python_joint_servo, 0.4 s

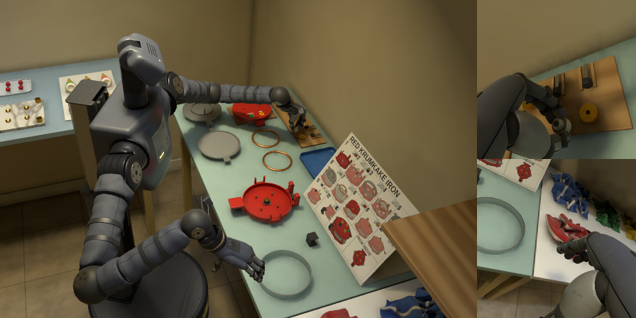R joints 14 73 14 120 77 -87 16, 450 -400 213, 0 0 -100, 99 17 0, 96, tips 15 -12 123, 21 106 124, 4 106 125, -13 107 122, -28 104 102. L joints 27 54 -17 100 24 -94 64, 540 477 51, 0 1 -100, -62 -79 0, 15, tips 15 -32 124, 24 -62 125, 5 -63 125, -10 -42 57, -22 -41 51. Torso joints 687. Base. Camera 559 -1181 1295, -11 74 -66, 98 18 4
right.servo_j([0.238, 1.276, 0.243, 2.087, 1.342, -1.516, 0.283])
right.gripper.move(0.096)
right.move_thumb(0.015, -0.012, 0.123)
right.move_index(0.021, 0.106, 0.124)
right.move_middle(0.004, 0.106, 0.125)
right.move_ring(-0.013, 0.107, 0.122)
right.move_little(-0.028, 0.104, 0.102)
left.servo_j([0.476, 0.936, -0.304, 1.754, 0.427, -1.646, 1.121])
left.gripper.move(0.015)
left.move_thumb(0.015, -0.032, 0.124)
left.move_index(0.024, -0.062, 0.125)
left.move_middle(0.005, -0.063, 0.125)
left.move_ring(-0.010, -0.042, 0.057)
left.move_little(-0.022, -0.041, 0.051)
torso.move(0.687)
base.move(0.000, 0.000, 0.000)

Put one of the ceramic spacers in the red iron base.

right.servo_j([0.237, 1.274, 0.244, 2.086, 1.341, -1.516, 0.282])
left.servo_j([0.536, 0.808, -0.427, 1.926, 0.342, -1.849, 1.240])
left.gripper.move(0.000)
left.move_thumb(0.017, -0.052, 0.117)
left.move_index(0.022, -0.050, 0.121)
left.move_middle(0.005, -0.053, 0.121)
left.move_little(-0.021, -0.041, 0.051)
